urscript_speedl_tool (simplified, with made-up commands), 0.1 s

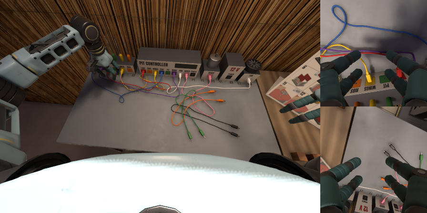R 421 329 145, 0 100 0, -95 0 -30, 40, tips 18 -28 131, 19 28 131, -19 28 131, -19 -29 131. L -253 455 415, -1 100 2, -95 -1 31, 40, tips 18 28 131, 19 -29 131, -19 -28 131, -19 28 131. Base. Head 0 63. Camera 543, 0 89 45, 100 0 0

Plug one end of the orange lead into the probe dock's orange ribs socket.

right: speedl(in_tool([0.000, 0.000, 0.000, 0.00, 0.00, 0.00]), a=5)
right: rq_move(163)
right: set_thumb([0.000, 0.000, 0.000])
right: set_index([0.000, 0.000, 0.000])
right: set_middle([0.000, 0.000, 0.000])
right: set_ring([0.000, 0.000, 0.000])
left: speedl(in_tool([0.008, -0.222, -0.002, 0.00, 0.00, 0.54]), a=5)
left: rq_move(162)
left: set_thumb([0.000, 0.000, 0.000])
left: set_index([0.000, 0.000, 0.000])
left: set_middle([0.000, 0.000, 0.000])
left: set_ring([0.000, 0.000, 0.000])
set_base([0.000, 0.000, 0.00])
set_head([0.00, 0.00])
